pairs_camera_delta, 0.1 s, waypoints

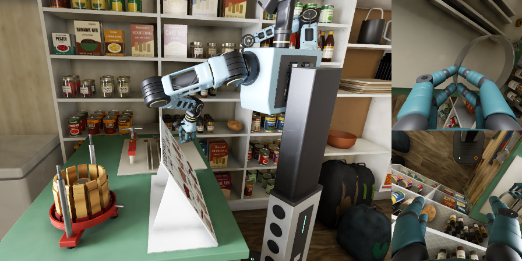R 265 -259 1292, -3 95 31, -81 16 -57, 112, tips 19 -66 131, 19 66 131, -19 66 131, -19 -66 131. L -56 50 1223, -23 78 59, -49 -61 62, 0, tips 18 5 131, 19 -7 130, -19 -7 130, -19 6 131. Base. Camera 507, 3 -95 -31

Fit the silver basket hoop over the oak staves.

R: position x=+0 y=+0 z=+0 rotation rx=+0.0 ry=+0.0 rz=+0.1 | L: position x=-3 y=-89 z=-34 rotation rx=+0.7 ry=-14.6 rz=-4.5 thumb thumb_x=+1 thumb_y=-28 thumb_z=-19 index index_x=+0 index_y=+37 index_z=-30 middle middle_x=+0 middle_y=+38 middle_z=-32 ring ring_x=+0 ring_y=-38 ring_z=-33 | base forward=+0 left=+0 turn_left=+0.0
